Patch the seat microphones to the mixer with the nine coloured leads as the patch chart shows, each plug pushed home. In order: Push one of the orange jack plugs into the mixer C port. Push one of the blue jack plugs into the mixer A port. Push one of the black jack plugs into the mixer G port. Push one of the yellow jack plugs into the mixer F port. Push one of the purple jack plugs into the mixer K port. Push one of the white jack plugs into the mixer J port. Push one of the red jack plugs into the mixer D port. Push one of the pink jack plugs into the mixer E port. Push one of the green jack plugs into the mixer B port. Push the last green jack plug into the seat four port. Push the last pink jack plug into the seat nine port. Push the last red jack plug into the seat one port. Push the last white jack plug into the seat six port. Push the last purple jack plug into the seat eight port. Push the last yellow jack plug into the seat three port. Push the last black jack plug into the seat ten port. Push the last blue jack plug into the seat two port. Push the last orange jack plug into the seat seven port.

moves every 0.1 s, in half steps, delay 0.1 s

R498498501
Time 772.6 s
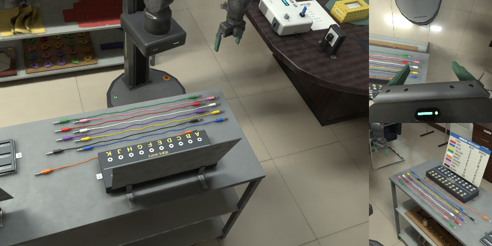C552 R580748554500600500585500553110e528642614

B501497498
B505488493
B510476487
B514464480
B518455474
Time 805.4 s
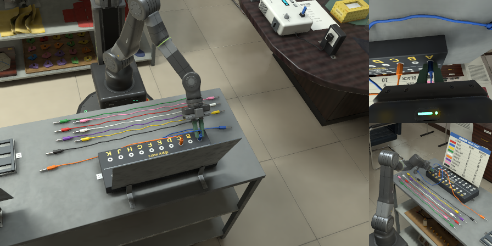C552 R552791457523570432595500532014e486705556

hold
hold
hold
hold
hold
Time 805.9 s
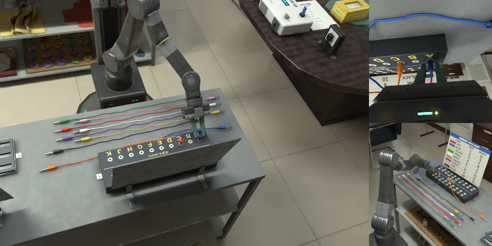C552 R552790457523570432595499532023e486705557

R495484515
R489472528500502500500
R487466533508510504500
R489474528519518506500
R495478525525524505500
R495482525527526505500
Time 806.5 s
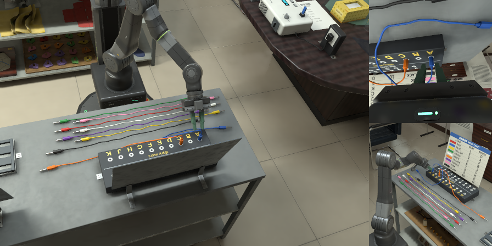C552 R550784463517574435597500525023e483703561

R493482528527526505500
R491482527527526505500
R493484526529526502500
R493486526528526500500
R493486526528526500500
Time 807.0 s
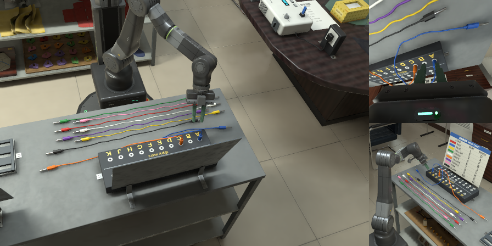C552 R549779470501589454600500501023e486704560

R493486526529526498500
R491486527528528496500
R491488527528528494500
R493488526528526494500
R493488526527526492500
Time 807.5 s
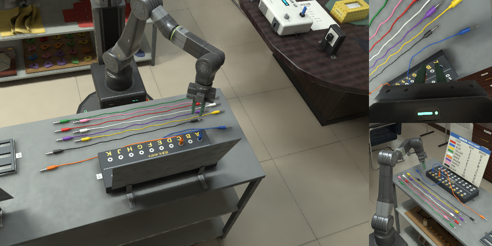C552 R547776477495598479597500476023e489706557

R495490527526526490500
R495492527526526490500
R500494528526526488500
R502496527523526487500
R505502526522526485500
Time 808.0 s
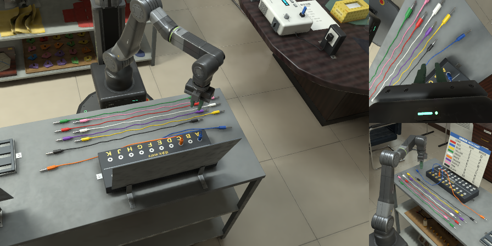C552 R546774484502600504588500453023e488706554

R508508522524526485500
R509514518523526483500
R507518512521526482500
R503520509521526482500
R502522506520526480500
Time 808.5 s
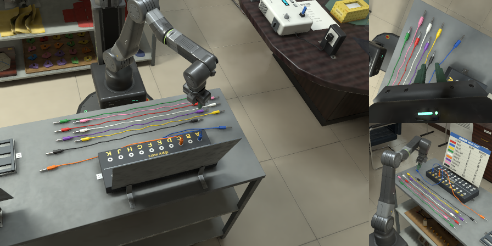C552 R549777489520596522574500433023e485706552

R501524504518526479500
R499524503516526479500
R498524501515526477500
R497524499515526477500
R497524499514526475500
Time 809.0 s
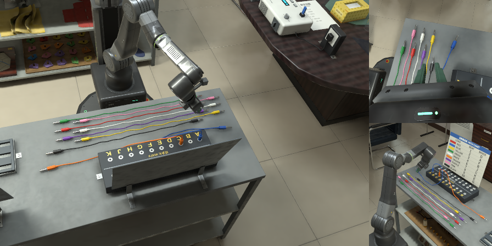C552 R550784490544585529556500417023e480705550

R498526501512526476500
R498528501509524479500
R497530499508518482500
R497530499504510488500
R498528501
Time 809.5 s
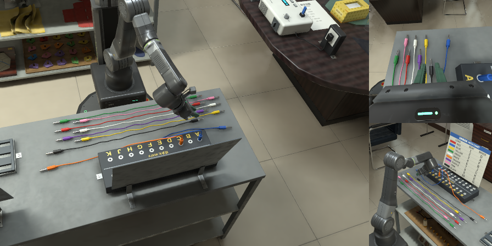C552 R549792489566571526536500407023e476705549

R499516503
hold
hold
R499512503500502500500
R499528503
